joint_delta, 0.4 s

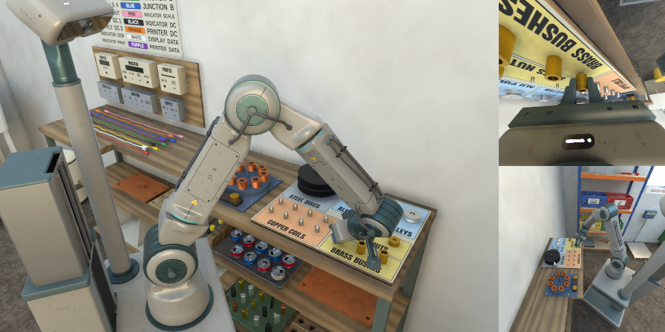R joints 4 26 -17 114 50 67 -140, 495 7 38, 2 64 -76, -100 3 0, 21. Torso joints 370. Base. Camera 78 -622 668, 23 84 -49, 96 -29 -4

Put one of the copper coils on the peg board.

R502507503503505493492513 B500500500
